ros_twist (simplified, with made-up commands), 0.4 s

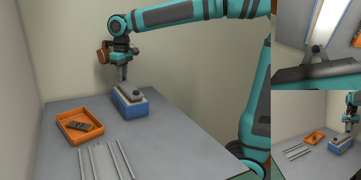R 591 -136 115, 0 0 -100, 41 91 0, 25. Camera 436 609 402, 12 -90 -42, -99 -13 0

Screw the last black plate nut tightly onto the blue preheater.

twist: {linear: {x: 0.000, y: 0.000, z: 0.001}, angular: {x: 0.00, y: -0.01, z: 0.38}}
gripper: {position: 0.040}
